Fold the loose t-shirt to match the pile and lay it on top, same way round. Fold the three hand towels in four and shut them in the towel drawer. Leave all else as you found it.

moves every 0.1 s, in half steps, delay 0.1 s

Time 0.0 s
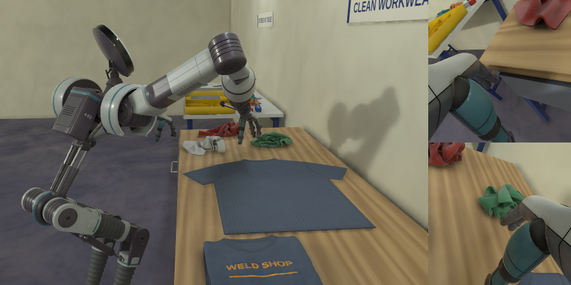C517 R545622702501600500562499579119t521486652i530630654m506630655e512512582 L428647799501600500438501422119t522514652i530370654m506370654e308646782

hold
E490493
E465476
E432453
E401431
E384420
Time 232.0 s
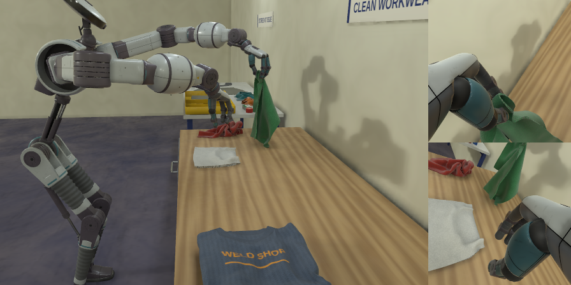C517 R508586643506600507561491579043t521527653i530590655m506590654e404521547 L563546743515598491417518553003t521458653i529434655m506434655e434499817

R494486475502508498500e472506483 L478422496498520498500
R492484474503508496500e468502483 L478420496496520497500
R492478474503508496500 L477412494496522497500
R490482472503508496500 L474420496496522499500
R492486474504508499500 L475424494496522499500e499486492
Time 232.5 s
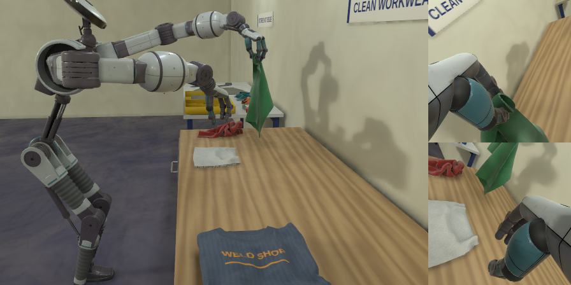C517 R506581637509599509566487574043t521527653i530590655m506590654e396521543 L557524743516598485429522567003t522458653i529434655m506434655e432496819

R494484475505508497500 L478422496496520497500
R494484477503508496500 L479426494498520498500
R493486479502506498500 L478438496498518500500
R495488483502506498500 L482442497498516500500
R496492487 L488454498498512500500e500484486
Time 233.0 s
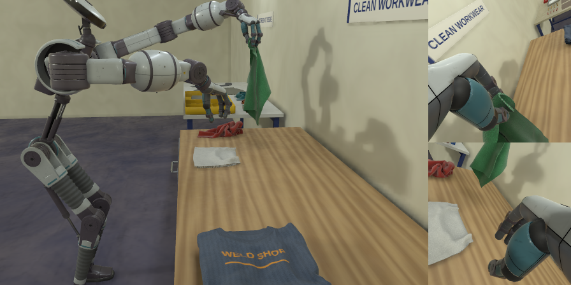C517 R504577631512599512571483569043t521527653i530590655m506590654e389522540 L551506741515597480442525578003t523457653i529433655m506435655e432493816

R496494489500504500500 L492468499498508500500
R499498494500502500500 L494482497
R500498498 L498492500500502500500
hold
hold
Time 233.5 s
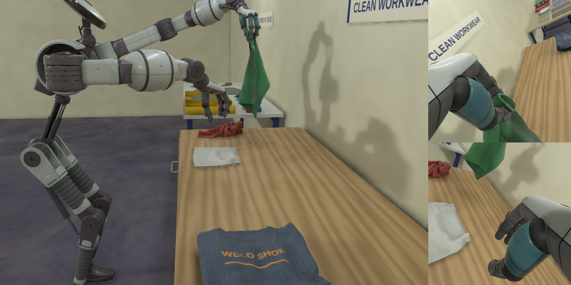C517 R504576628513598512573482566043t521527653i530590655m506590654e386523539 L549498741514597478448526581003t523457653i529433655m506435655e433491814

hold
hold
hold
hold
hold
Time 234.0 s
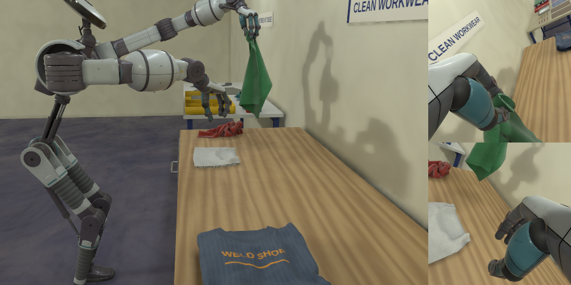C517 R504576628513598512573483567043t521527653i530590655m506590654e386523539 L549498741514597478448526581003t523457653i529433655m506435655e433491814

hold
hold
hold
hold
hold
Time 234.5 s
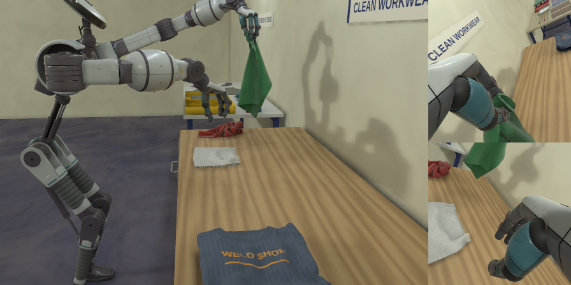C517 R504576628513598512573483567043t521527653i530590655m506590654e386523539 L549498741514597478448526581003t523457653i529433655m506435655e433491814

hold
hold
hold
hold
hold
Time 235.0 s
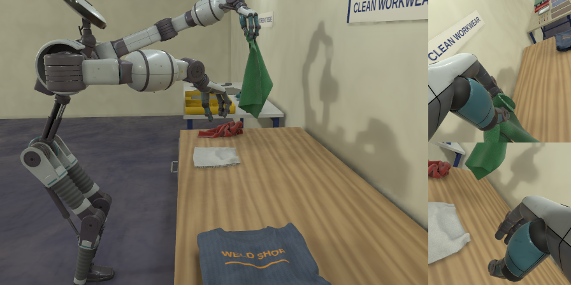C517 R504576628513598512573483567043t521527653i530590655m506590654e386523539 L549498741514597478448526581003t523457653i529433655m506435655e433491814

hold
hold
hold
hold
hold
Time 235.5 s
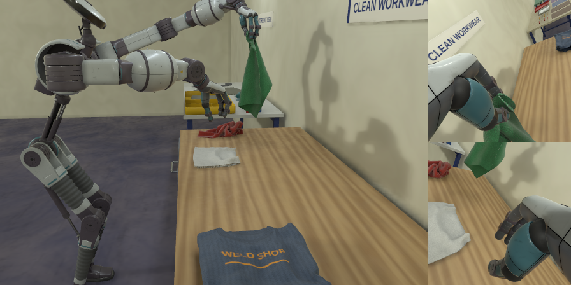C517 R504576628513598512573483567043t521527653i530590655m506590654e386523539 L549498741514597478448526581003t523457653i529433655m506435655e433491814

hold
hold
hold
hold
hold
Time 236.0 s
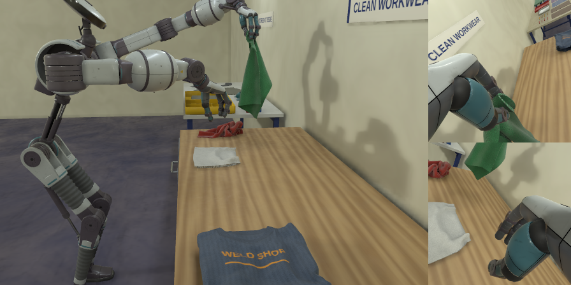C517 R504576628513598512573483567043t521527653i530590655m506590654e386523539 L549498741514597478448526581003t523457653i529433655m506435655e433491814

hold
hold
hold
hold
hold
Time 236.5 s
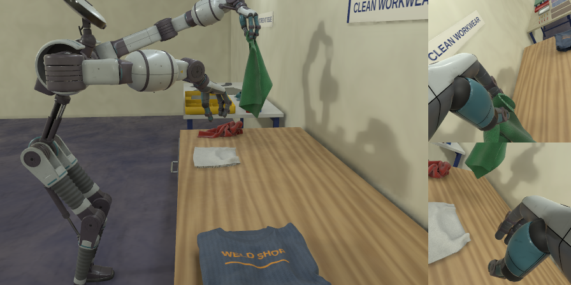C517 R504576628513598512573483567043t521527653i530590655m506590654e386523539 L549498741514597478448526581003t523457653i529433655m506435655e433491814

hold
hold
hold
hold
hold
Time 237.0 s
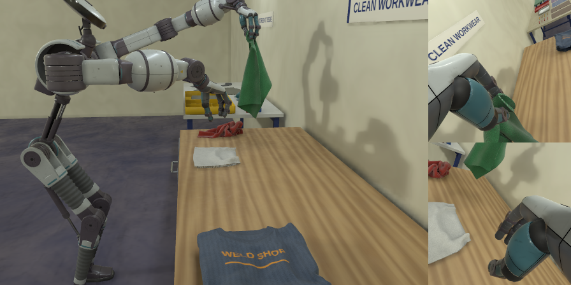C517 R504576628513598512573483567043t521527653i530590655m506590654e386523539 L549498741514597478448526581003t523457653i529433655m506435655e433491814

hold
hold
hold
hold
hold
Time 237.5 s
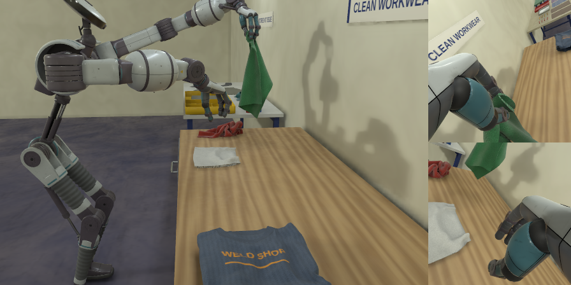C517 R504576628513598512573483567043t521527653i530590655m506590654e386523539 L549498741514597478448526581003t523457653i529433655m506435655e433491814

hold
B500499500
B500496500
B500493500
B501490500
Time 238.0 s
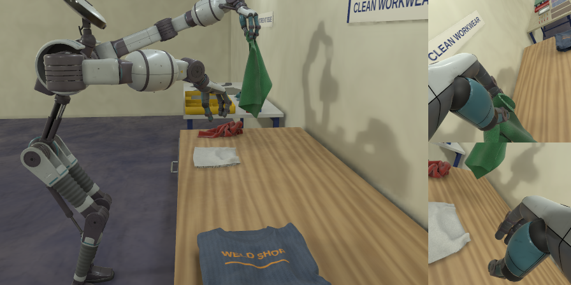C517 R504576628513598512573483567043t521527653i530590655m506590654e386523538 L549498741514597478448526581003t523457653i529433655m506435655e433491813

B501487500
B501484500
B501482501
B501479501
B501477501
